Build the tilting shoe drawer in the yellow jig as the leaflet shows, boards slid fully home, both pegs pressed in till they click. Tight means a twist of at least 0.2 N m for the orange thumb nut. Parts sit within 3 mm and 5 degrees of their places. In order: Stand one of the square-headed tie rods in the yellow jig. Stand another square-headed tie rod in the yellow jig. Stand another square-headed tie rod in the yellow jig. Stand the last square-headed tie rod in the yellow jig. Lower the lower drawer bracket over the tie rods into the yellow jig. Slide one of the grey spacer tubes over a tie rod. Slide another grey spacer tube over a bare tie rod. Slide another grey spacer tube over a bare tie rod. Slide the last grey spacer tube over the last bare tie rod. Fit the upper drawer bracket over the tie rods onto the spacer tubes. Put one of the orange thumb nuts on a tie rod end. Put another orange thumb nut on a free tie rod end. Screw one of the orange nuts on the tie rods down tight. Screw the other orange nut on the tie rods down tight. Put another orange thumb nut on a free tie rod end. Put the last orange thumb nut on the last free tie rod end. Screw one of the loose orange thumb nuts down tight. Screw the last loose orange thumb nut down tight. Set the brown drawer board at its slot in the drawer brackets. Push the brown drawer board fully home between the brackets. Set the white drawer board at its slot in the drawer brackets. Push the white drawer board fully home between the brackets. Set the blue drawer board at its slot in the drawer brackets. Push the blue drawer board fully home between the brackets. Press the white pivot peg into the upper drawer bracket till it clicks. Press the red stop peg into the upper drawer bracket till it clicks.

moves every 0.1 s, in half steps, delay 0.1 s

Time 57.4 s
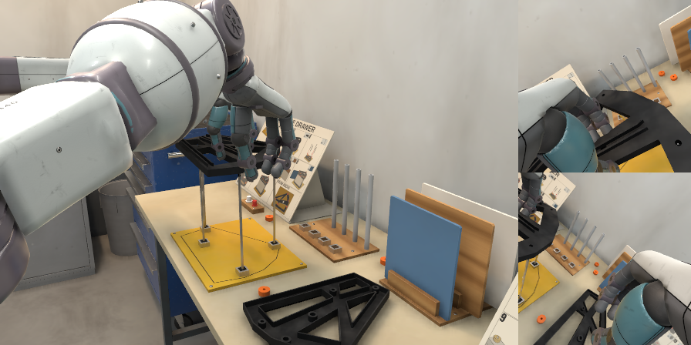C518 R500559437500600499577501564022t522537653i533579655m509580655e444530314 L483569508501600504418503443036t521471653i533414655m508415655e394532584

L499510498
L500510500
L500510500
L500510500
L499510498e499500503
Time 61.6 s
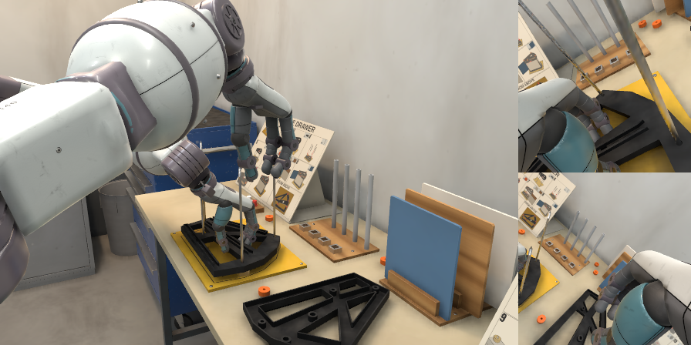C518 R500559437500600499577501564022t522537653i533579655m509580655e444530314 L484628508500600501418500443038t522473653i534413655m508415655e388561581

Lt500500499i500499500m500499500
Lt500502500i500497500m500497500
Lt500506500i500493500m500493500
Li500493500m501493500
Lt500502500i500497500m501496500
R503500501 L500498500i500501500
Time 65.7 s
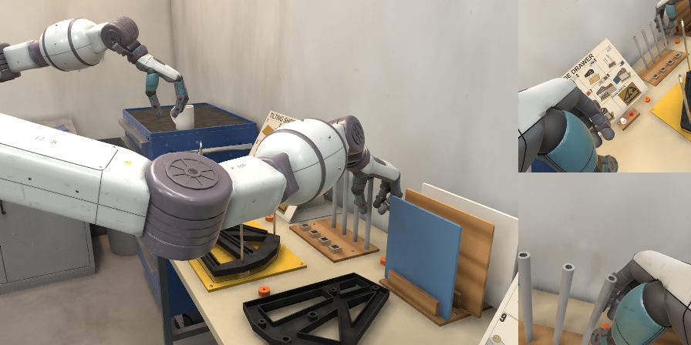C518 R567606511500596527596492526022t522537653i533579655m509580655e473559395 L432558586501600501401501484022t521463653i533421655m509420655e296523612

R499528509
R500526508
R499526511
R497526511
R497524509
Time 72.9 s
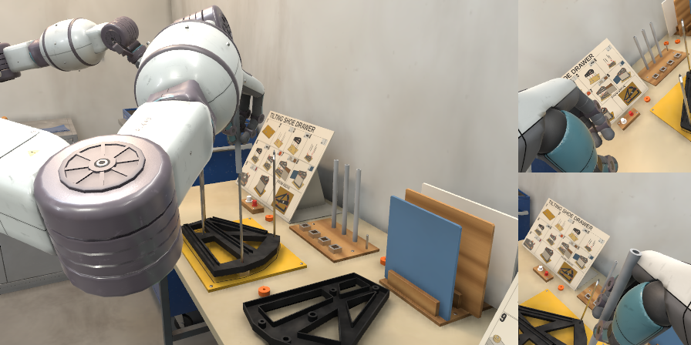C518 R487555486490597520570492571002t522546653i534569655m509568655e466542347 L432558586501600501401501484022t521463653i533421655m509420655e296523612

R501512497503500501500
R501512496
R503510495503500501500
hold
hold
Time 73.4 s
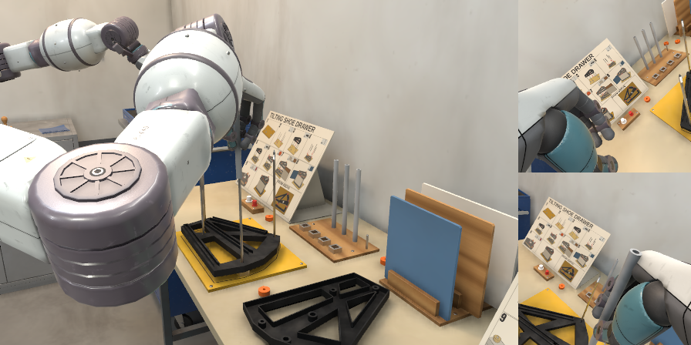C518 R487558486490597522570492571002t522546653i534569655m509568655e465544346 L432558586501600501401501484022t521463653i533421655m509420655e296523612

hold
R501514496504500501500
R503534491508500504500e483512474
R505558490e480522471
R503570495504500501500e483526480
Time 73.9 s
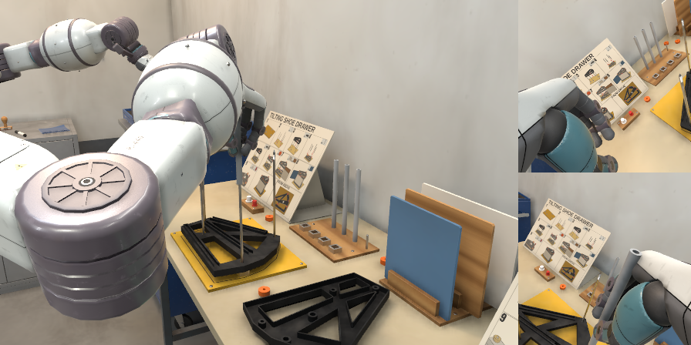C518 R488562485488596525570491571002t522546653i534569655m509568655e463545343 L432558586501600501401501484022t521463653i533421655m509420655e296523612

R499580498e483532485
R498588501e483534486
R500588500
R500592500
R500590500
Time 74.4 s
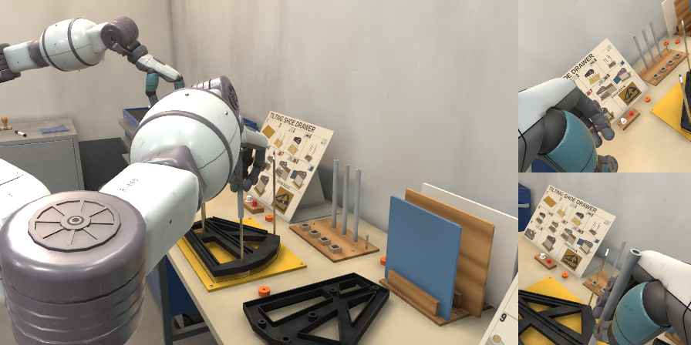C518 R488583485488596526570490571002t522546653i534569655m509568655e459553339 L432558586501600501401501484022t521463653i533421655m509420655e296524612

R500588500
R500580500
R500572500e489522497
R500556500
R500540500
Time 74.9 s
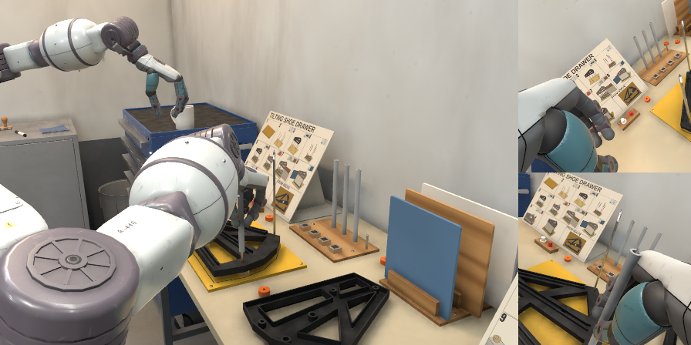C518 R488603485488596526570490571002t522546653i534569655m509568655e455561338 L432558586501600501401501484022t521463653i533421655m509420655e296523612

R498528501
R500520500
R500510500
hold
hold
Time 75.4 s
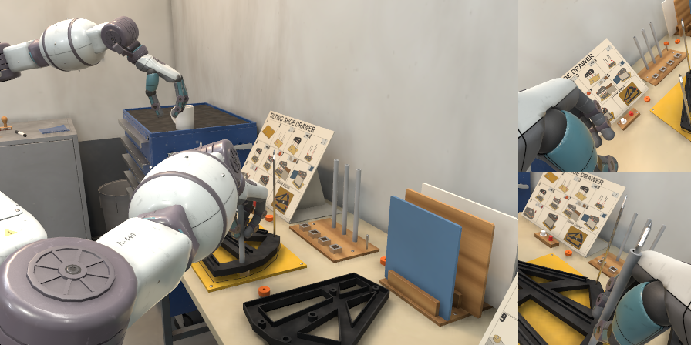C518 R488609485488596526570489571002t522546653i534569655m509568655e454564338 L432558586501600501401501484022t521463653i533421655m509420655e296523612

hold
Rt501503500i499497499
Rt500499500i500499500m500499500
Ri500501500m500501500
Ri500501500
Rt500499500i500502500m500502500
Rm500502500
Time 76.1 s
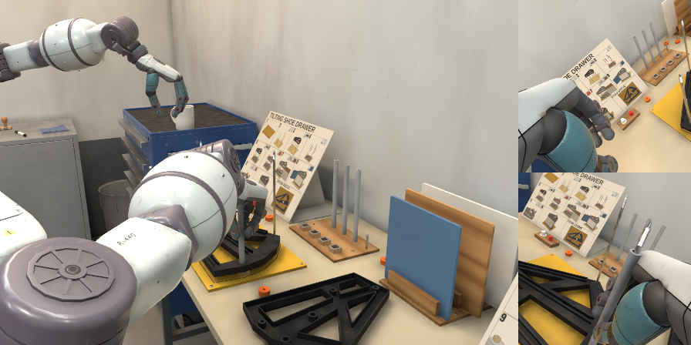C518 R487609485488596526570489570005t521544653i534570655m509569655e454564338 L432558586501600501401501484022t521463653i533421655m509420655e296523612

Rt500495500i500505500m500507500
Rt500492500i500509499m500510500
Rt500494500i500507499m500508500
Rt500497500
hold
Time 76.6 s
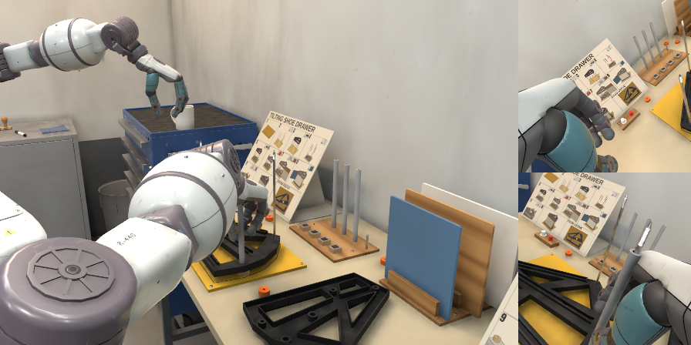C518 R488609485488596526570489570021t521537653i534579654m509579654e454564338 L432558586501600501401501484022t521463653i533421655m509420655e296523612

hold
R502492499t500497500i500503500m500503500
R503476497t500495500i500505500m500505500
R508456491
R514438485t500497500
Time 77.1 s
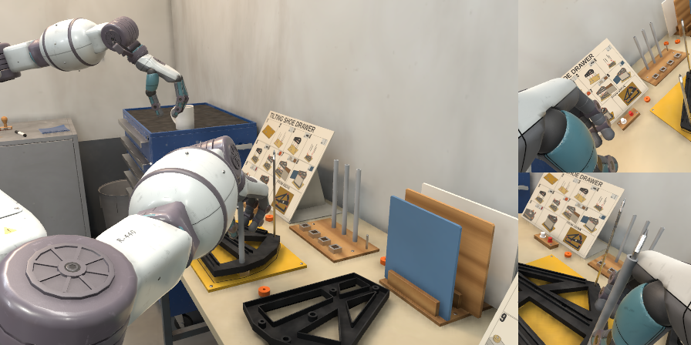C518 R488606484488596526570489570029t521534653i534583654m509583654e454563338 L432558586501600501401501484022t521463653i533421655m509420655e296523612

R525424480
R537414472e507452483
R559426480500504500500t500504500i500497500m500496500e514458498
R581452506501508502500i500496500m500495500
R596484533499512503500t500504500i500496500
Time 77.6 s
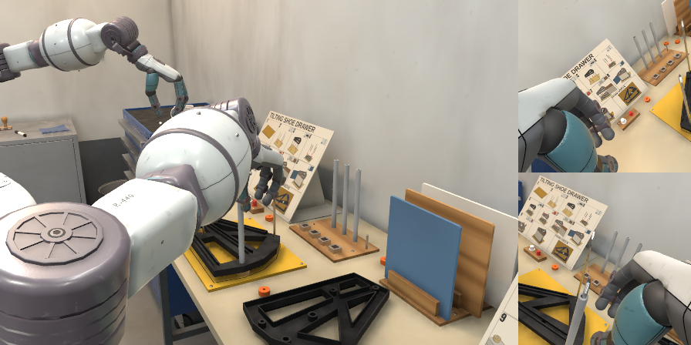C518 R496589479489596526571489570030t521533653i534583654m509583655e456554335 L432558586501600501401501484022t521463653i533421655m509420655e296523612

R603504549498514501500t500503499i499500500m500499499
R603512556498516501500t500500501i499500500m500499500e538512580
R600516557500516500500t500501500m500499500e536510583
R600512557499516498500t500504499i500498499m500497499e533508586
R599518555499516498500t500501500i500499500m500501500e530510589
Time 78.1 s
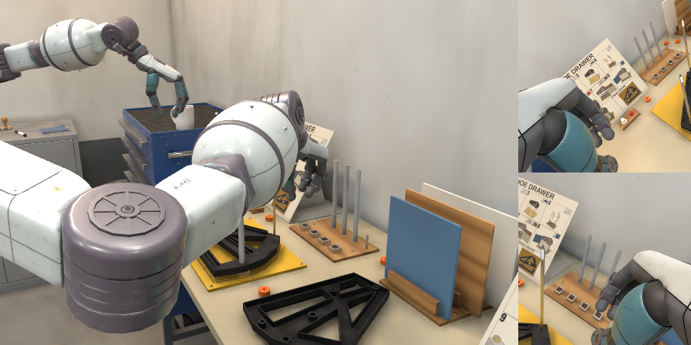C518 R520588491489596527578492561023t521536653i533580654m509579654e465555353 L432558586501600501401501484022t521463653i533421655m509420655e296524612

R601516556499516498500t500499500m500501500e529506592
R601518556499516498500e527502594
R601518556499514498500
R601514556499516498500
R595520556499516498500
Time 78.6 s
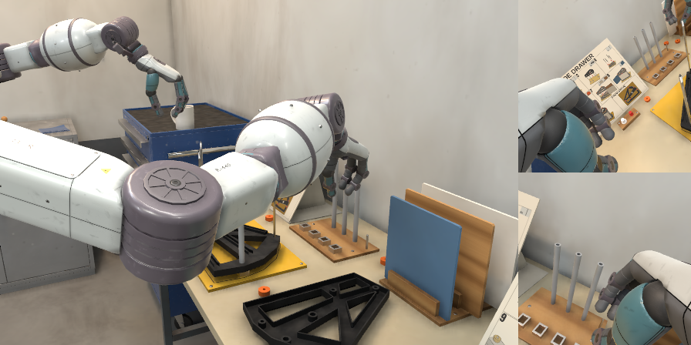C518 R548592506492596527586493550022t521537653i533580654m509579654e472556376 L432558586501600501401501484022t521463653i533421655m509420655e296524612

R586528559499514496500
R564540556499512496500e506498592
R530554549e500508567
R505552536
R493546525
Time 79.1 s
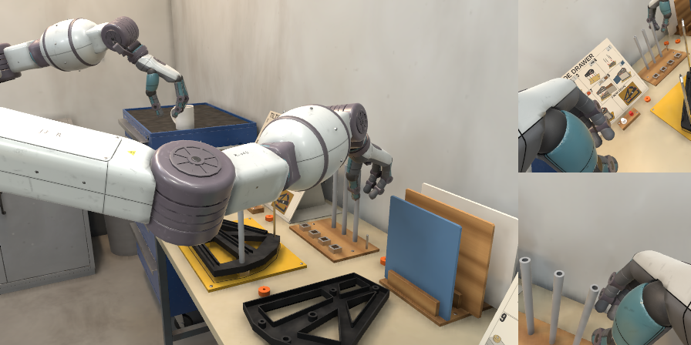C518 R563601520494596527590493543022t521537653i533580654m509579654e474556400 L432558586501600501401501484022t521463653i533421655m509420655e296523612

R496526514
R496514508
hold
hold
hold
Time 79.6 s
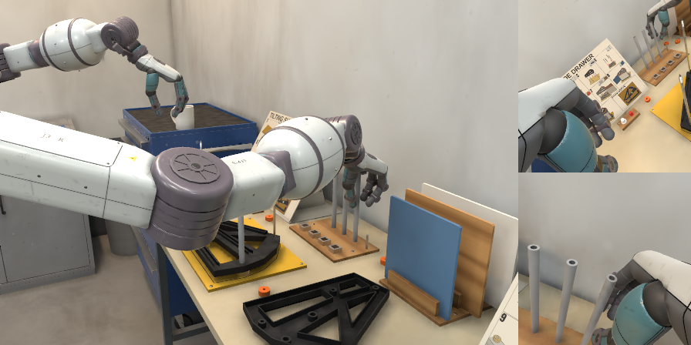C518 R562606522496596527590492542022t521537653i533580654m509579654e473559403 L432558586501600501401501484022t521463653i533421655m509420655e296523612

R499510503
R498520507
R497526509
R499524509
R499526509
R497526509
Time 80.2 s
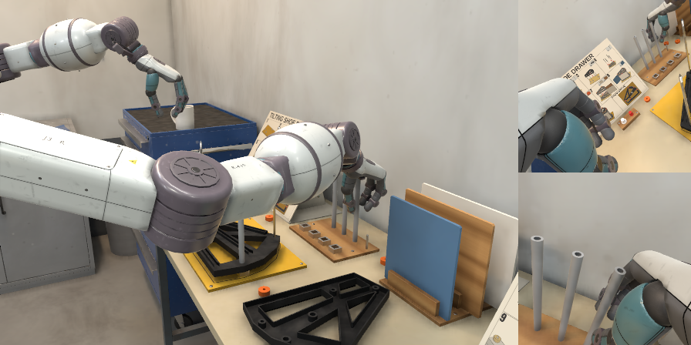C518 R562611524496596527590492542022t521537653i533580654m509579654e472561405 L432558586501600501401501484022t521463653i533421655m509420655e296523612

R497524509
R499522509
R499516504
hold
hold
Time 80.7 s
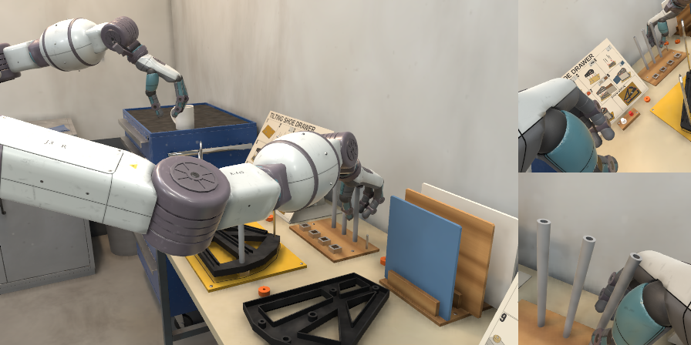C518 R561616526496596527590492542022t521537653i533580654m509579654e471564407 L432558586501600501401501484022t521463653i533421655m509420655e296523612

Rt500501500m500499500
Rt500504500i500496500m500496500
hold
Rt500504500i500496500m500496500
Rt500503500i500496500m500496500
Rt500503500i500496500m500496500
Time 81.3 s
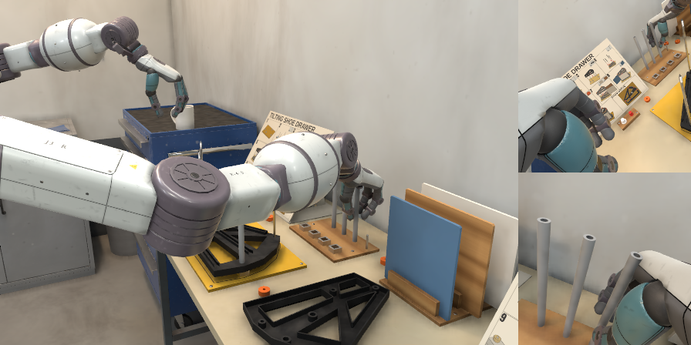C518 R561616526496596527590492542014t521541653i533576654m509575654e471564407 L432558586501600501401501484022t521463653i533421655m509420655e296523612

Rt500503500i500496500m500496500
Rt500504500i500496500m500496500
Rt500504500i500496500m500496500
Rt500499500i501500500m500495500
Rt500501500i500499500m499500500
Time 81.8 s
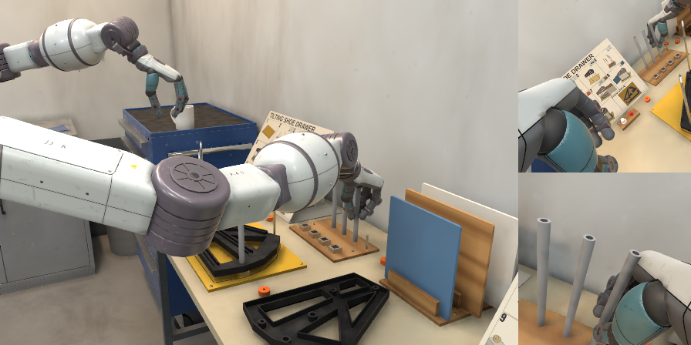C518 R561616526496596527590492542005t522544653i533571655m509569654e471564407 L432558586501600501401501484022t521463653i533421655m509420655e296523612

Rt500505498i499498499m500500499
Rm500500499
Rt500504499
Ri500497499m500498499
Rt500504499
hold
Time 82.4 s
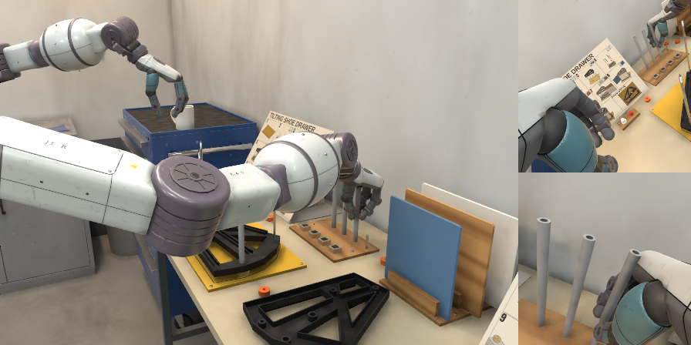C518 R561616526496596527590492542004t521545653i534570654m509569654e471564407 L432558586501600501401501484022t521463653i533421655m509420655e296523612

Rm500497499
R500490500t501505499
R500476500
R502454499e510476493
R500438500i499497499e512468492
R497424499m499497499e512464490
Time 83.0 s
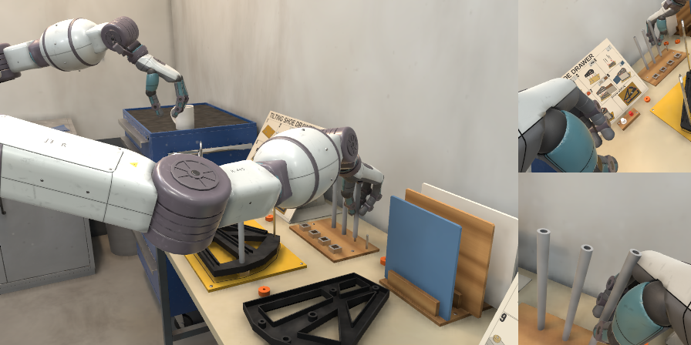C518 R561612526496596527590492542004t522545653i534570654m509568654e472562406 L432558586501600501401501484022t521463653i533421655m509420655e296524612

R490416501e511466488
R477418499t500506498e510470480
R456420501e509474470
R439418498500498500500
R422420499t500506498i499496499
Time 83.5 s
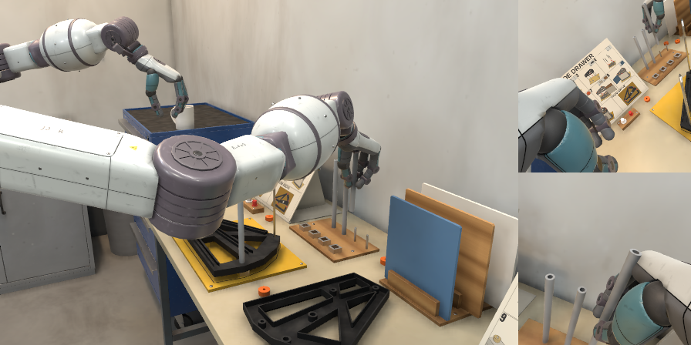C518 R557592526496596527590492542003t522546653i534570654m509568654e475554402 L432558586501600501401501484022t521463653i533421655m509420655e296524612

R413424498501496502500
R406430502
R404436501499496503500e502478468
R399442500499494503500e504478472
R397448499499494503500e502482474
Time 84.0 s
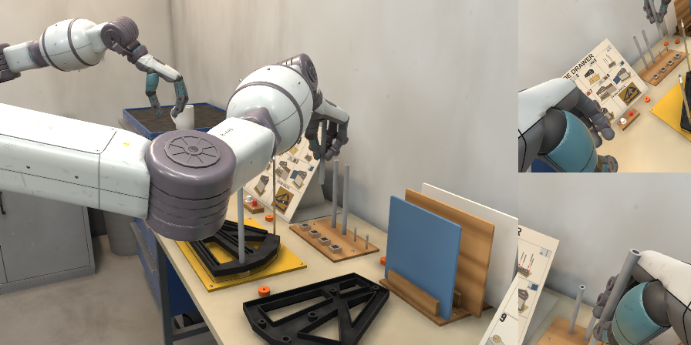C518 R536574525496596528589491544003t522546653i533570655m509568654e476550392 L432558586501600501401501484022t521463653i533421655m509420655e296524612

R393456500499492503500e500490479
R391456501e501488483
R389460501499492503500e500490487
R389466499499492503500e501492491
R391462501501492502500e502486493
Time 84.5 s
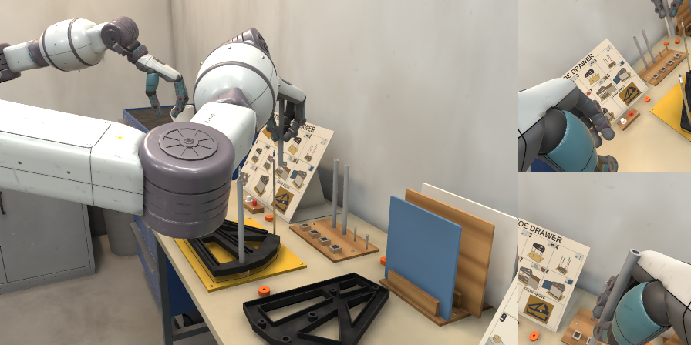C518 R509562524494596527587492548003t522546653i533570655m509568654e476547386 L432558586501600501401501484022t521463653i533421655m509420655e296524612

R389464499499492503500
R389462499498492501500
R389462501498492501500t499506499i500497499
R394464502499494503500
R404468501499494503500e504482520
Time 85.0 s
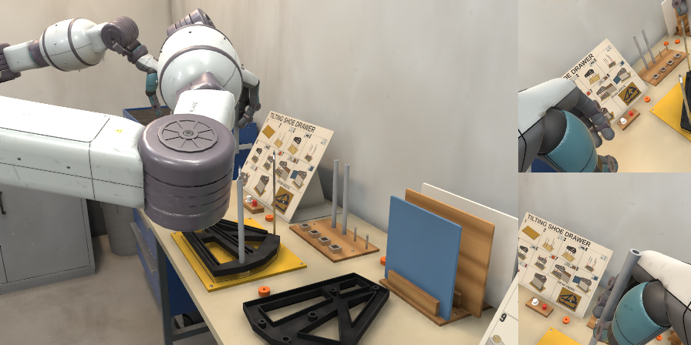C518 R482553523493596527584491554003t522545653i533570655m509568654e476544386 L432558586501600501401501484022t521463653i533421655m509420655e296524612

R416474501499494503500e504480520
R435482499
R453498498
R474504498500498500500t499505498
Rt499504499m500498499
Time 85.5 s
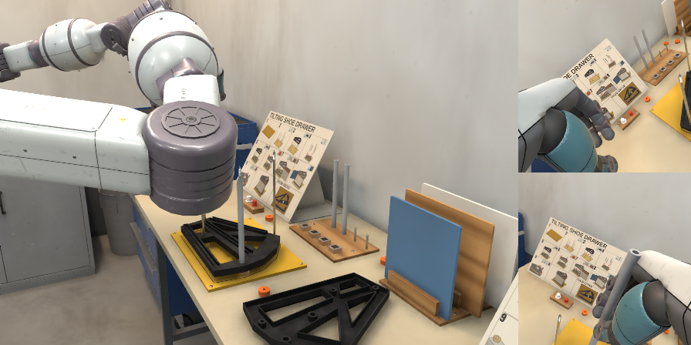C518 R463547523492596526582492556003t521546653i534569655m509568654e477541390 L432558586501600501401501484022t521463653i533421655m509420655e296523612

Ri499498499
R500500500499500503500
R500500500
hold
hold
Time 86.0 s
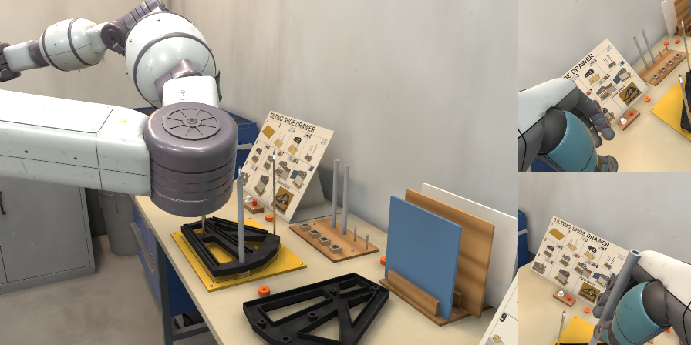C518 R461548523491596526582493557003t521546653i534570654m509568654e477541391 L432558586501600501401501484022t521463653i533421655m509420655e296523612

R500506500503500497500
R499510498505500496500
R499514496
R499512498501500497500
R500514500
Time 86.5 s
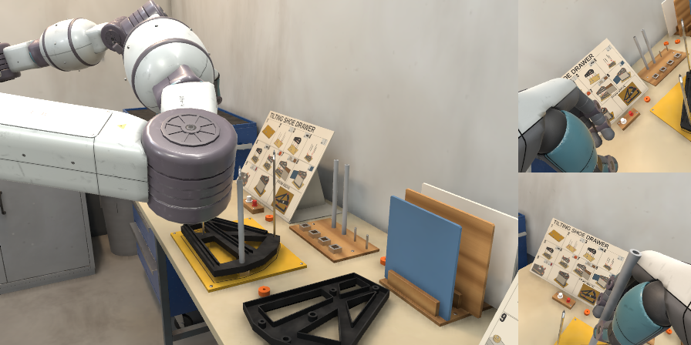C518 R461549522492596528582490557003t521546653i534570654m509568654e477543389 L432558586501600501401501484022t521463653i533421655m509420655e296523612

R500514500
R499512503
R497510505497500499500
R496508508495500497500
R497508509493500498500
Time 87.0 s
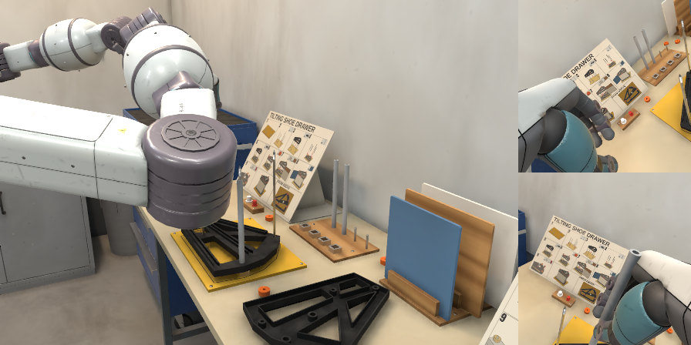C518 R461553523494596527582489557003t521546653i534570654m509568654e476544389 L432558586501600501401501484022t521463653i533421655m509420655e296523612

R497508509493500498500
R498510507495500497500
R497512503
R498514501
R499512498
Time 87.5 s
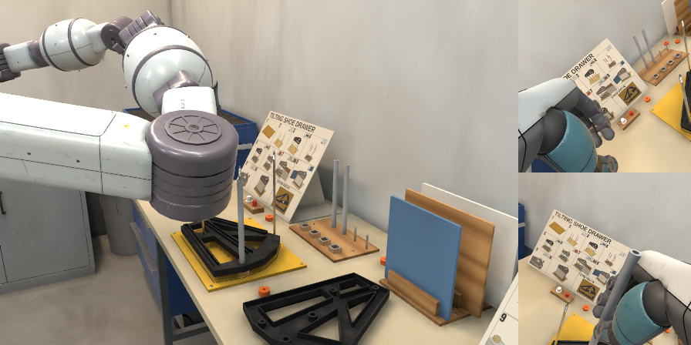C518 R460555524495597523581490557003t521546653i534570654m509568654e477544393 L432558586501600501401501484022t521463653i533421655m509420655e296523612

R501512497
R501512497503500501500
R501510497
hold
hold
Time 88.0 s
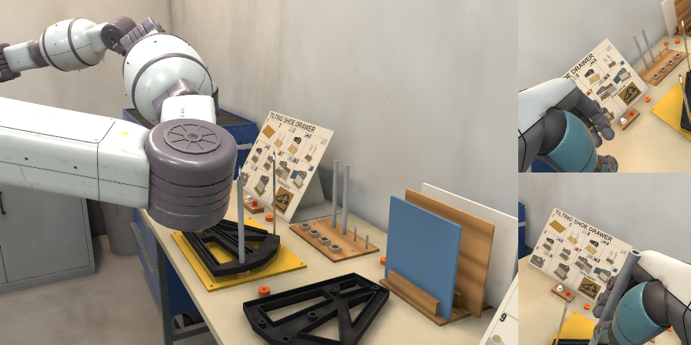C518 R460558524495597524581490557003t521546653i534570654m509568654e476546391 L432558586501600501401501484022t521463653i533421655m509420655e296523612

hold
R503516495505500503500e498508480
R505532490508500504500
R505556488
R502566493504500501500
R501582497
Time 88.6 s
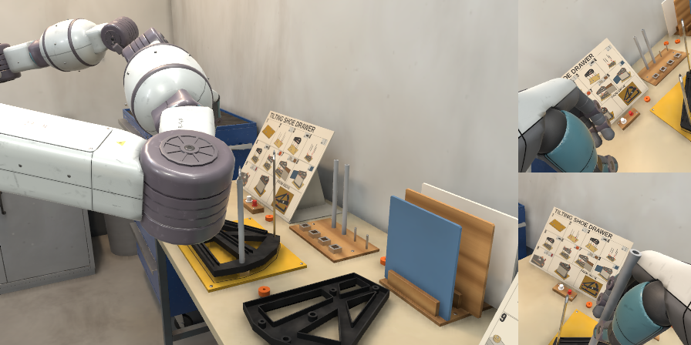C518 R461563523493596527582490557003t521546653i534570654m509568654e475550386 L432558586501600501401501484022t521463653i533421655m509420655e296524612

R500588500e483548480
R501590502e482544483
R498590501e482544483
R500590500e480546483
R499592498e481546485
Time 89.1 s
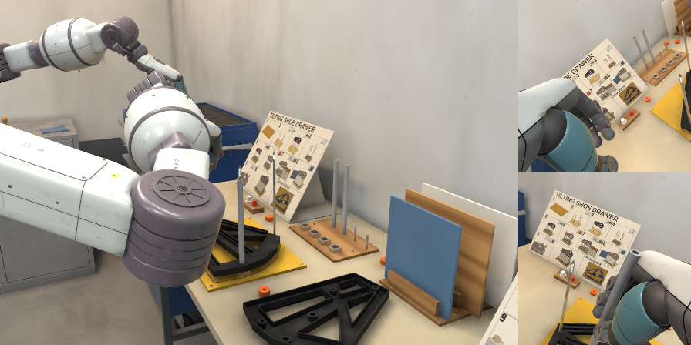C518 R461585523493596528582489557003t521546653i534570654m509568654e471562382 L432558586501600501401501484022t521463653i533421655m509420655e296523612

R502582499e481540487
R500574500e482536489
R500554500e487528492
R500540500e490520495
R500528500e492514496
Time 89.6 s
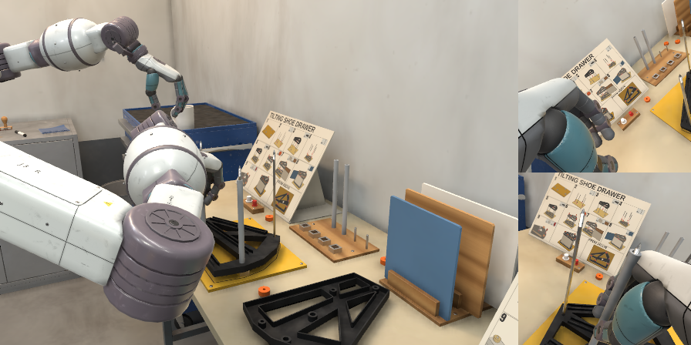C518 R461604522493596528582489557003t521546653i534570654m509568654e467571379 L432558586501600501401501484022t521463653i533421655m509420655e296523612

R500518500e495508497
R500512500
hold
hold
Rt500506498m500497499
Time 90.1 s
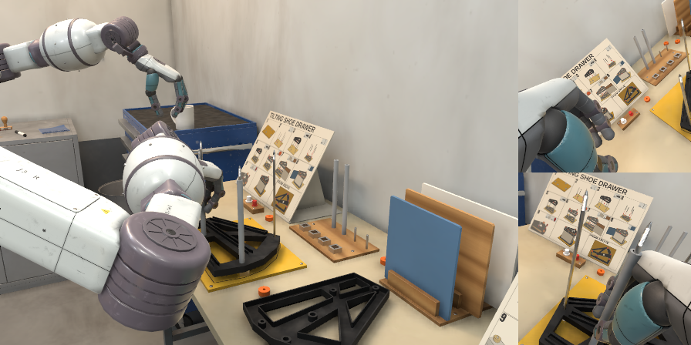C518 R461608522493596529582489557003t521546653i534570654m509568654e466574378 L432558586501600501401501484022t521463653i533421655m509420655e296524612

hold
Rt500503499i500499500m500498499
Rt500499500i500499500m499500500
Ri500501500m500501500
Rt500499500
Rt500499500i500502500m500502500
Rt500499500i500502500m500502500
Rt500495500i500506500m500506500
Rt500493500i500508500m500509500
